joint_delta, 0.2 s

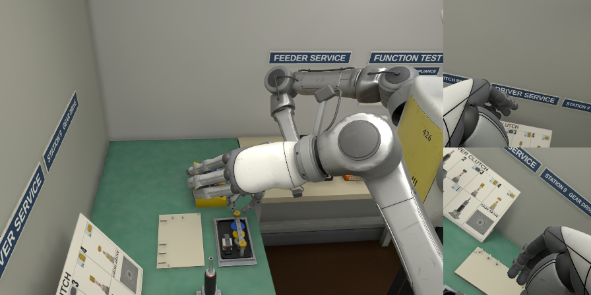R joints 64 49 -110 129 -12 -82 117, 534 -101 958, 35 5 -93, 93 12 36, 22, tips 15 31 134, 25 70 135, 7 69 135, -11 43 71. L joints 45 75 -7 135 68 -79 105, 586 265 1394, 34 -66 -67, -90 -43 -3, 104, tips 9 10 133, 25 -112 135, 7 -113 135, -11 -113 131. Torso joints 832. Camera 600 762 1776, 0 -83 -56, -100 -2 4

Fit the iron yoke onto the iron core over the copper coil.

R475519475526379438514501t500500500i500500500m500501500r500500499 L501500499500500500500500
